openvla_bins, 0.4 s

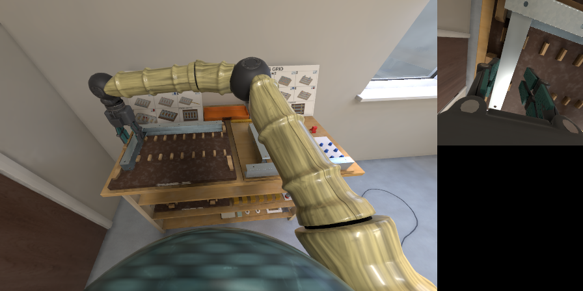R -389 -38 660, -1 70 71, 100 -5 7, 51. Base. Head 0 46. Camera 554, 0 -70 -72

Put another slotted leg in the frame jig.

207 116 124 128 128 128 115 128 128 128 128 128
